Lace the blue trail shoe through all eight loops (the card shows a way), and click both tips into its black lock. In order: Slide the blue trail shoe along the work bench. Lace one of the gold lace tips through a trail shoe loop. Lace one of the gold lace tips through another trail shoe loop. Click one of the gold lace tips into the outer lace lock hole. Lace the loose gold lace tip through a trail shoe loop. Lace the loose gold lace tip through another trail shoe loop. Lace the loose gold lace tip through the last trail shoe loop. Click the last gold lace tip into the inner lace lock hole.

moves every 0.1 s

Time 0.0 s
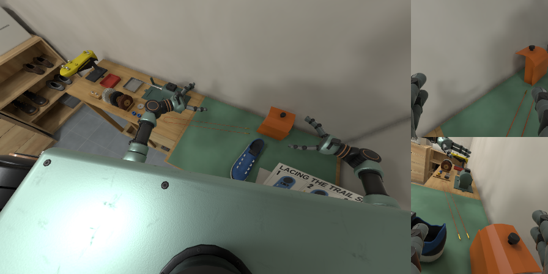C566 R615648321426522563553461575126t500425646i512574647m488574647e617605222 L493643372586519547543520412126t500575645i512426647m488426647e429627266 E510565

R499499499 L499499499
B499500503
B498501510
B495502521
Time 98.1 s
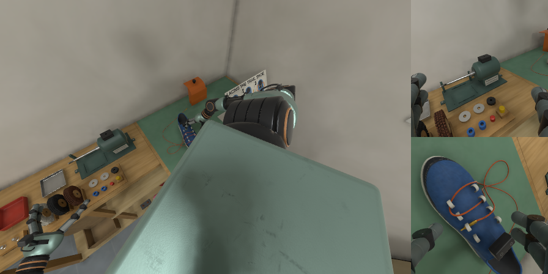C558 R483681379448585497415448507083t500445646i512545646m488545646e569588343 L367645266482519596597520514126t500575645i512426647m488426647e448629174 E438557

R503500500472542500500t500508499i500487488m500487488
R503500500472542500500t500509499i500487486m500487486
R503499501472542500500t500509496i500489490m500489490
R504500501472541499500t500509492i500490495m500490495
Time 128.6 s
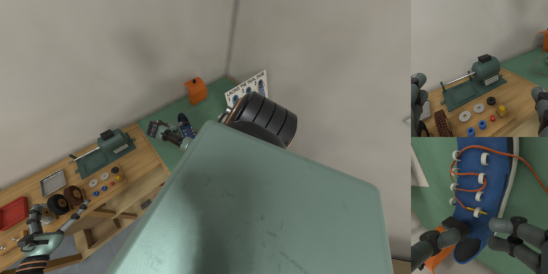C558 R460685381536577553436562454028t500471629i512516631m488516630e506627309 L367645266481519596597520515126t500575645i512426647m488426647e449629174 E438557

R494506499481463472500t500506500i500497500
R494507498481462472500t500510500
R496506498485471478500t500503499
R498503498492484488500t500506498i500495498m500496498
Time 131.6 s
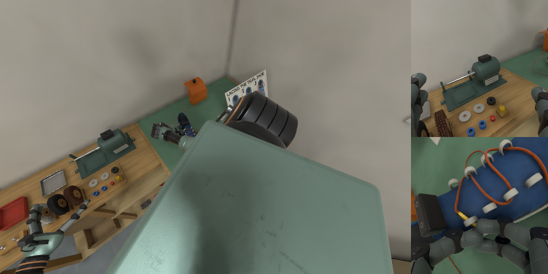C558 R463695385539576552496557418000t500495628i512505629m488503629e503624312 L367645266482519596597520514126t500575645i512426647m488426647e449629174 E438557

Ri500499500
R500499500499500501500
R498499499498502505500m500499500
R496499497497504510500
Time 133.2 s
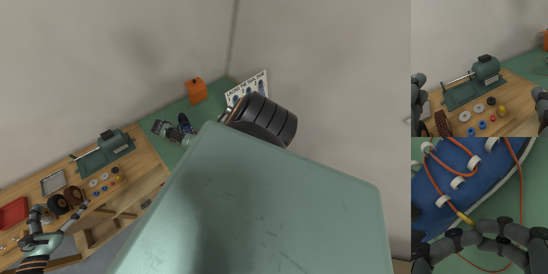C558 R454697380519589542471546416000t500495628i512505630m488503630e507625313 L367645266482519596597520515126t500575645i512426647m488426647e449629174 E438557

R492502495
hold
hold
hold
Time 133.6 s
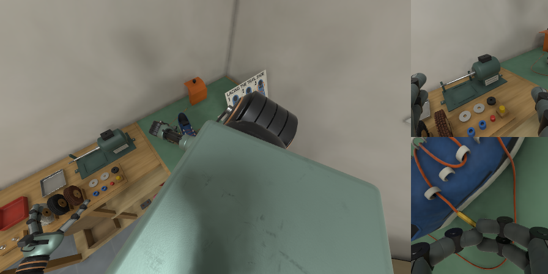C558 R451698379519589542471546416000t500495628i512505630m488503630e504625312 L367646266482519596597520515126t500575645i512426647m488426647e449629174 E438557

hold
hold
R491507484491497502500
R481515469483494504500
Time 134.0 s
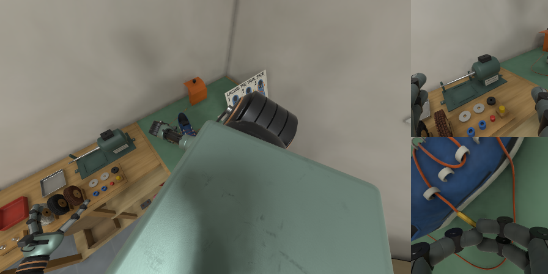C558 R450699377518590539472542414000t500495628i512505630m488503630e504625312 L367645266482519596597520514126t500575645i512426647m488426647e449629174 E438557

R476517463481493505500
R479514467483493504500
R483511472485494504500
R487510476487495504500
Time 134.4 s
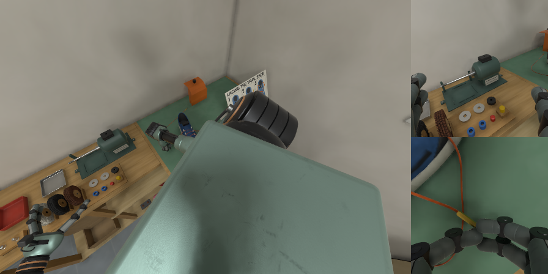C558 R441706364510598517479518404000t500495628i512505630m488503630e499623312 L367646266482519596597520515126t500575645i512426647m488426647e449629174 E438557

R492509481490496504500
R496509485492497503500
R501509490494498502500
R505510495496499501500
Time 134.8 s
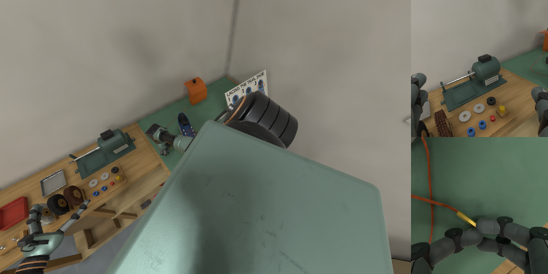C558 R438710357505600505482506402000t500495628i512505630m488503630e497622313 L367645266482519596597520515126t500575645i512426647m488426647e449629174 E438557

R509509503
R510508508500500500500
R507504507
R504501503
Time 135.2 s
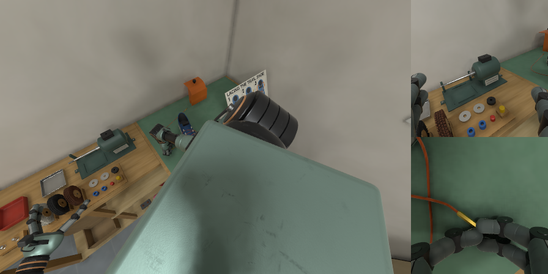C558 R441714359505600504483505402000t500495628i512505630m488503630e498622315 L367646266482519596597520514126t500575645i512426647m488426647e449629174 E438557

hold
hold
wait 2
Ri500498499
Rt500499500i500501500m500501500
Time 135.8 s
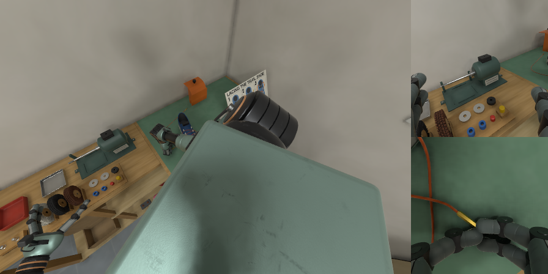C558 R442714359505600504483505402000t500495628i512505630m488503630e498622315 L367646266482519596597520514126t500575645i512426647m488426647e449629174 E438557

Rt500494501i500506501m500507501
Rt500491502i500509501m500510501
Rt500492501i500508501
hold
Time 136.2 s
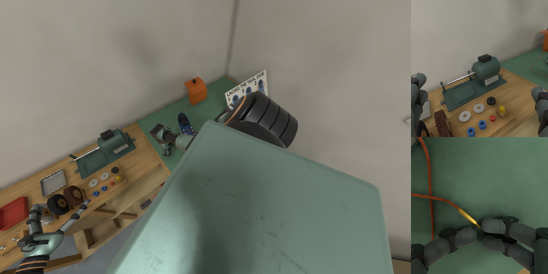C558 R442714359505600504483505402007t500487630i512512631m488511631e498622315 L367646266482519596597520514126t500575645i512426647m488426647e449629174 E438557

hold
Rt500499500
R500497500
R500490500
R501480500
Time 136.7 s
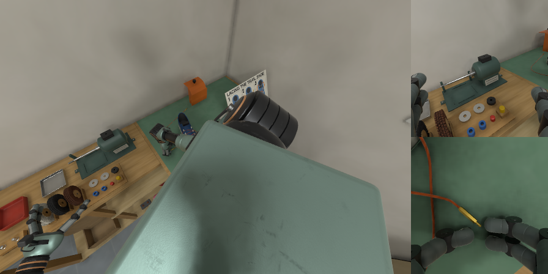C558 R441712359505600504483505402011t500485630i512514631m488513631e498622315 L367646266482519596597520514126t500575645i512426647m488426647e449629174 E438557

R502466499
R502457499
R501468499
R501486500
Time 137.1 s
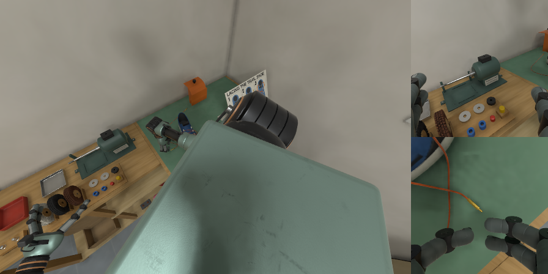C558 R441698359505600504483505402011t500485630i512514631m488513631e504624314 L367645266482519596597520514126t500575645i512426647m488426647e449629174 E438557

hold
hold
hold
hold
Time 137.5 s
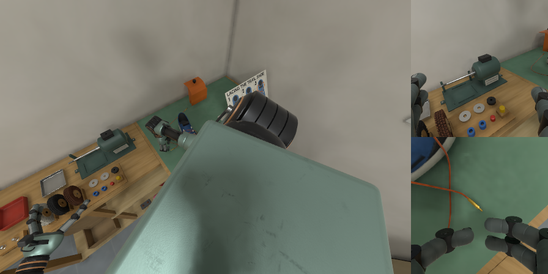C558 R441698359505600504483505402011t500485630i512514631m488513631e504624314 L367646266482519596597520514126t500575645i512426647m488426647e449629174 E438557

R502499499t500498502i500503502m500503502
Rt500485512i500515511m500515511
Rt500466518i500537518m500537518
Rt500451514i500549514m500549514
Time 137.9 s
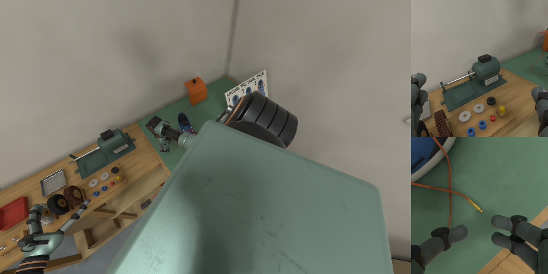C558 R442698359505600504483505402040t500471641i512528642m488528642e504624314 L367645266482519596597520515126t500575645i512426647m488426647e449629174 E438557

Rt500455505i500545505m500545505
Ri500527498m500527498
Rt500486497i500513497m500513497
hold
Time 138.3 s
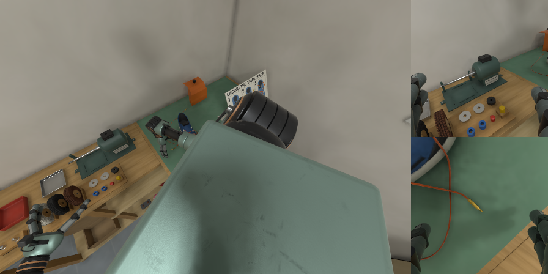C558 R442698359505600504483505402126t500427646i512572647m488572647e504624314 L367646266482519596597520514126t500575645i512426647m488426647e449629174 E438557

hold
R502500500501520501500t500508500i500492500m500492500
R504500501502541502500t500512500i500488500m500488500
R506500502502551503500t500512500i500488500m500489500
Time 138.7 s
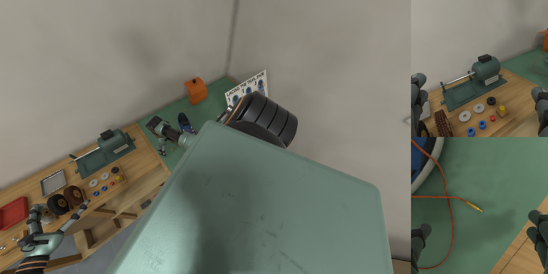C558 R442698359505600504457506410117t500432646i512566647m488566647e505624314 L367646266482519596597520514126t500575645i512426647m488426647e449629174 E438557

R505499502502551503500t500509499i500489499m500490499
R505499501501551503500t500507500i500489500m500489500
R505500501501552502500t500506500i500489500m500489500
R506500501501552502500t500506500i500488500m500488500
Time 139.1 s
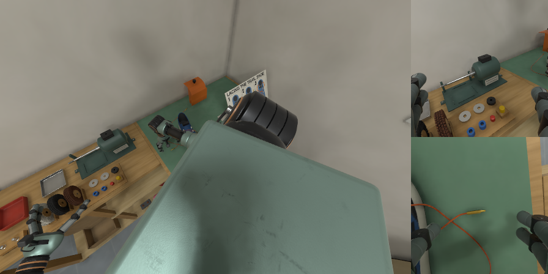C558 R444698360504600503408505462093t500443646i512553647m488553647e507625315 L367645266482519596597520514126t500575645i512426647m488426647e449629174 E438557

R505500501501551502500t500506500i500488500m500489500
R505500501501552502500t500507500i500488500m500489500
R505500501501552502500t500508500i500488500m500488500
R505499501501551502500t500509500i500488500m500488500
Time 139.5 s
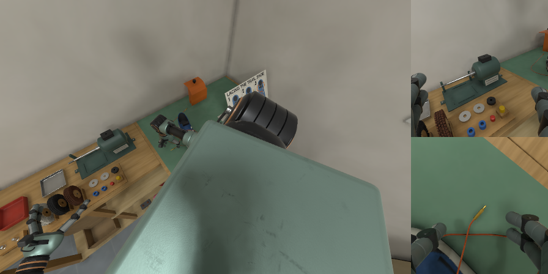C558 R446699361503600502406502533072t500450646i512539647m488540647e509625316 L367646266482519596597520514126t500575645i512426647m488426647e449629174 E438557

R505499501501552502500t500509500i500488500m500488500
R505499502501552502500t500509500i500488500m500488500
R505499501500552501500t500510500i500488500m500488500
R505499501500552501500t500512500i500488500m500487500
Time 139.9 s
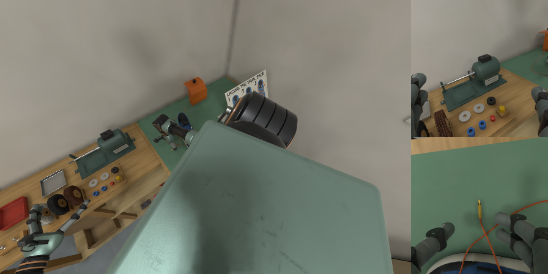C558 R447699361502600501452500588047t500461646i512525647m488526647e511625316 L367645266482519596597520514126t500575645i512426647m488426647e449629174 E438557

R505499501500552501500t500512500i500495500m500489500
R505500501500552501500t500513500i500494500m500494500
R505499501500548501500t500513500i500496500m500496500
R504499500500532501500t500504499i500498499m500498499
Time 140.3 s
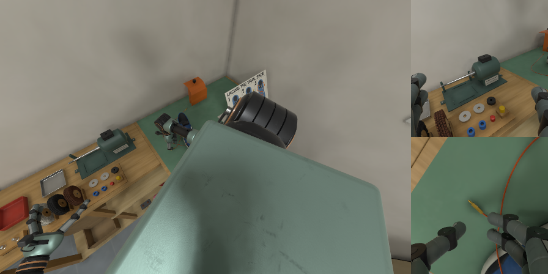C558 R449699362501600500522500597023t500476646i512517647m488516647e513625317 L367646266482519596597520514126t500575645i512426647m488426647e449629174 E438557

Rt500504498i500494498m500495498
Rt500504500i500499500m500499500
R500499499500500500500t500505499i500498499m500498499
Rt500509497i500495498m500495498
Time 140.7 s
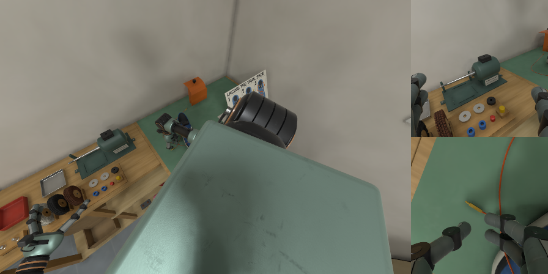C558 R449699362500600500532500595015t500482645i512514646m488514646e514625317 L367646266482519596597520514126t500575645i512426647m488426647e449629174 E438557

R500502499t500514494i500489496m500490496
R500517499t500499501i500501501m500501501
R500531499500501500500t500501501i500500501m500500501
R500529498t500493504i500507503m500507503
